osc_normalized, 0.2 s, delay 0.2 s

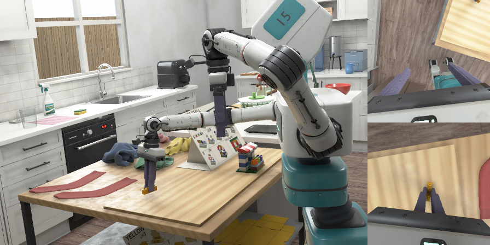R 654 -195 52, 12 13 -98, 73 -68 0, 14. L 326 181 371, 0 0 -100, 0 -100 0, 128. Base. Camera 259 1450 657, 14 -97 -20, -99 -12 -8

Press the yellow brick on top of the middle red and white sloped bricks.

[-0.163, -0.146, 0.096, -0.005, -0.002, 0.051, 0.90, 0.000, 0.000, 0.000, 0.000, 0.000, 0.000, -1.00, 0.000, 0.000, 0.000]
